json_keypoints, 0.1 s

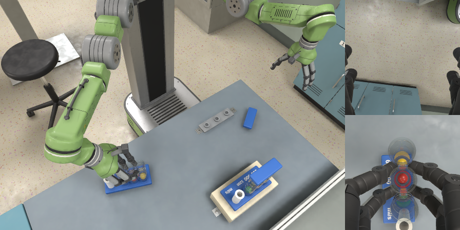R 539 -484 107, 21 45 -87, 91 -41 1, 12, tips 18 -13 145, 18 15 146, -18 15 146, -18 -14 146. L 574 239 97, 3 -2 -100, -100 -7 -3, 126, tips 18 74 147, 18 -74 147, -18 -74 147, -18 74 147. Camera 863 -557 867, -45 33 -83, 59 81 0
{"right": {"points": [513.5, -537.4, 211.1, 524.2, -477.1, 106.6, 553.5, -490.4, 106.9], "thumb": [18.0, -13.2, 145.5], "index": [18.4, 15.0, 145.6], "middle": [-18.4, 14.7, 145.8], "ring": [-18.4, -14.2, 145.9]}, "left": {"points": [570.1, 241.5, 217.0, 500.8, 233.9, 95.0, 646.5, 243.6, 99.1], "thumb": [18.4, 74.0, 146.6], "index": [18.4, -74.1, 146.5], "middle": [-18.4, -74.1, 146.5], "ring": [-18.4, 74.1, 146.5]}}

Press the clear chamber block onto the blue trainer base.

{"right": {"points": [511.6, -536.0, 199.5, 527.9, -478.5, 94.9, 546.1, -486.8, 95.2], "thumb": [18.0, -6.2, 142.5], "index": [18.4, 4.5, 141.6], "middle": [-18.4, 3.7, 141.7], "ring": [-18.4, -3.2, 141.8]}, "left": {"points": [570.0, 242.0, 216.9, 500.7, 234.2, 95.0, 646.4, 243.9, 99.0]}}
